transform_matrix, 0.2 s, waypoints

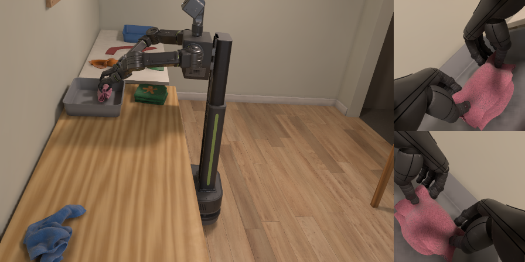R 607 -120 77, 20 15 -97, 91 34 24, 8, tips 13 29 104, 21 49 106, 3 50 107, -10 47 101, -23 42 92. L 591 -28 74, 22 -11 -97, -95 19 -23, 11, tips 18 -33 102, 18 -57 106, 3 -56 105, -11 -50 103, -24 -52 91. Base. Camera 190 2175 964, -8 -89 -46, -99 4 10
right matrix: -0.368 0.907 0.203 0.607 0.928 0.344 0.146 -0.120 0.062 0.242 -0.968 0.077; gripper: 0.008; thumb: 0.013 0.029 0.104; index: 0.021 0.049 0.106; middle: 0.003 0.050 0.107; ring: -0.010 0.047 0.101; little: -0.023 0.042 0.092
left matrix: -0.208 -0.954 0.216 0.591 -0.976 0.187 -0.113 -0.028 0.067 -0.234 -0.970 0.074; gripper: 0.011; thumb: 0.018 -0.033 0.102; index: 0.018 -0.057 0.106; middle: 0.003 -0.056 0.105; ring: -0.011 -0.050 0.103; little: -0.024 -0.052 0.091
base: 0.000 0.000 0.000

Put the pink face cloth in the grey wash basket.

right matrix: -0.365 0.917 0.161 0.597 0.928 0.344 0.144 -0.121 0.077 0.202 -0.976 0.062; gripper: 0.000; thumb: 0.016 0.057 0.092; index: 0.017 0.033 0.099; middle: 0.004 0.038 0.101; ring: -0.010 0.046 0.101
left matrix: -0.204 -0.963 0.174 0.580 -0.976 0.186 -0.115 -0.030 0.078 -0.193 -0.978 0.060; gripper: 0.000; thumb: 0.016 -0.052 0.094; index: 0.017 -0.039 0.100; middle: 0.003 -0.050 0.102; ring: -0.011 -0.049 0.103; little: -0.023 -0.052 0.092
